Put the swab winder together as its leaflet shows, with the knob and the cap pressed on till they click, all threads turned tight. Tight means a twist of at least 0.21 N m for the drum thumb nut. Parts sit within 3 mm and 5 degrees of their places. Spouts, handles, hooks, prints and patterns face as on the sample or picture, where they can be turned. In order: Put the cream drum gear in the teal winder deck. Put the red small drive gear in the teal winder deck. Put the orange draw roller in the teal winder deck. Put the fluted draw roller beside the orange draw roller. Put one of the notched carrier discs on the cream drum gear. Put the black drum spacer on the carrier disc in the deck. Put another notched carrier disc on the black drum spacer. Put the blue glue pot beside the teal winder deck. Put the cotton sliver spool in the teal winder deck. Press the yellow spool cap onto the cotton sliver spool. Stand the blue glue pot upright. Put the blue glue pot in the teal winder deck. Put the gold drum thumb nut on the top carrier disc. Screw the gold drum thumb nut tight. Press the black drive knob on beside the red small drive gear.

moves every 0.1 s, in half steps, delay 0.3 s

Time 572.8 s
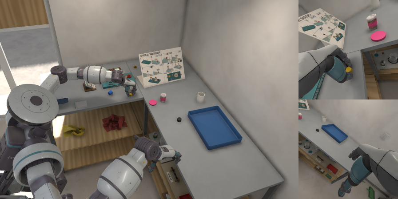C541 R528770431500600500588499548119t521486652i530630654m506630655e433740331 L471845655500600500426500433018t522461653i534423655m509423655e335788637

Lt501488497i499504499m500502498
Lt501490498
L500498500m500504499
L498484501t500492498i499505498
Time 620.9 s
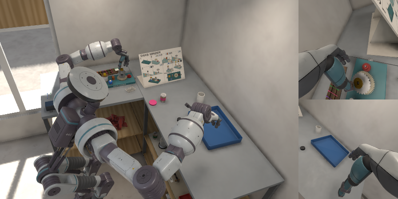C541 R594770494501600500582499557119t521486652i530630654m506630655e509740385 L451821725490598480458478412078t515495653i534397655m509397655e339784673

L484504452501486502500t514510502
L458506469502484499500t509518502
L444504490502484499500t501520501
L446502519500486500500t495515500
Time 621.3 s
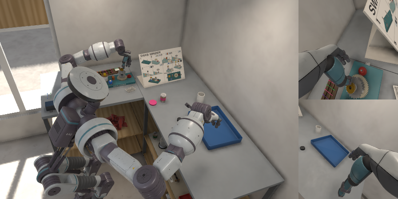C541 R594771494500600500583499556119t521486652i530630654m506630655e509740385 L456821721492598480465478409053t518471651i534397655m509397655e343785675

L462502539500488500500t493508500
L488502547500488500500t492500500
L514500545500486500500t492493500
L533500527500486500500t496489500
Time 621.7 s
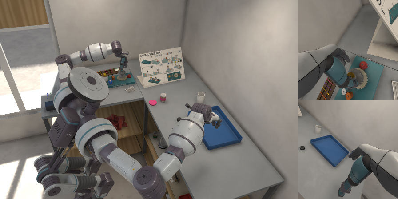C541 R594770493500600501583499556119t521486652i530630654m506630655e509740385 L448821718494598480475479405077t532494653i534397655m509397655e335784672

L543500507500486500500t502488501e544504514
L540500480500486500500t508489501e537498512
L530502460501484502500t514495502
L507504450503484500500
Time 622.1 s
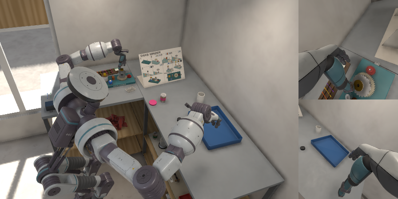C541 R594770494501600500582499557119t521486652i530630654m506630655e509740385 L448821726496598479484478404079t513496652i534397655m509397655e339785673

L484506449503484500500t516514502
L459506466501484502500t508522502
L443506488501486502500t498524501
L449502519500488500500t495516500
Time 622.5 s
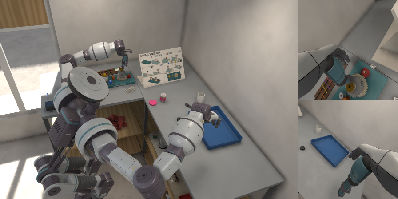C541 R594771494500600500583499556119t521486652i530630654m506630655e509740385 L453821722498598478493478403050t521467651i534397655m509397655e343785675

L465502540500488500500t490506500
L491502547500486500500t493498500
L514500545500486500500t493490500
L533500527500486500500t500487500
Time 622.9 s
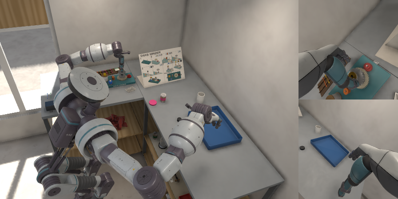C541 R594770493500600501583499556119t521486652i530630654m506630655e509741385 L445821718500598479503479402081t532498653i534397655m509397655e336784672

L545500503500484500500t507487501
L540502477502484499500t511491501
L530504457503484500500t518494502
L510506444501482502500e500496500
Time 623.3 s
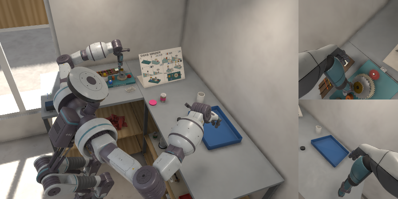C541 R594770494501600500582499557119t521486652i530630654m506630655e509740385 L444821726502598478511478403077t511494652i534397655m509397655e340785673

L491506439501484502500t517508504i500501500m500501500
L490500450503488500500t510514505i500504500m500505500
L499492463504494502500t503517506i500508500m500508500
L511484469508500504500t498519507i500510500m500510500
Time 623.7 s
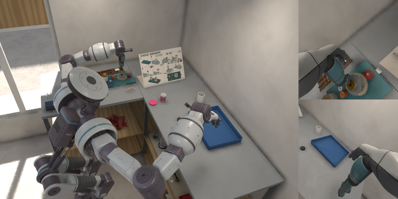C541 R594770494501600500582499557119t521486652i530630654m506630655e509740385 L448820721504598479521478405044t513461648i534397655m509397655e343785675

L514480466515502506500i500511500m500511500
L515478461522502506500t498523507i500511500m500506500
L514478456524502505500i500506500m500505500
L514490459518502504500t498528508i500504500m500504500
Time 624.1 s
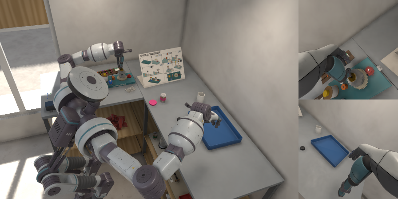C541 R594770494500600500583499556119t521486652i530630654m506630655e509740385 L446819716504598482526481405021t524446646i534404655m509405655e341784674

L510512477514502505500t499520504
L504522495t500506501
L500522500t500500499
L498512501t500497499
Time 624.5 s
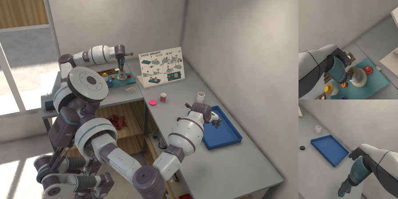C541 R594770492500600501583499556119t521486652i530630654m506630655e509740385 L448816710501600497526497403032t522465653i534414655m509413655e342784674

hold
hold
hold
Li500502500m500501500
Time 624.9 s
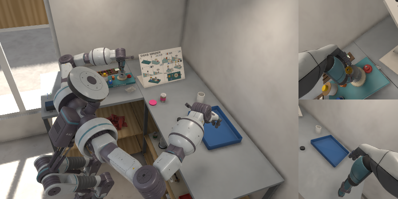C541 R594770494500600500582499557119t521486652i530630654m506630655e509740385 L448820710499600500526500403035t521470653i534415655m509415655e342785674

Lt500496500i500505500m500505500
Li500506500m500505500
Lt500496500i500506500m500505500
Lt500496500i500506500m500505500
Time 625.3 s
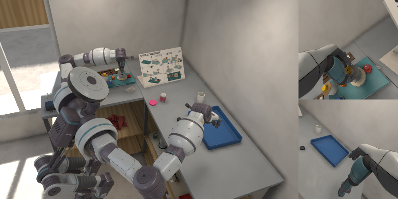C541 R594771493500600500583499556119t521486652i530630654m506630655e509740385 L448820710499600499525500403034t521469653i534415655m509415655e342785674

Li500503500m500505500
Lt500501500i500501499m500505500
Lt500496499i499505499m500502499
Lt502480495i498512497m500508496
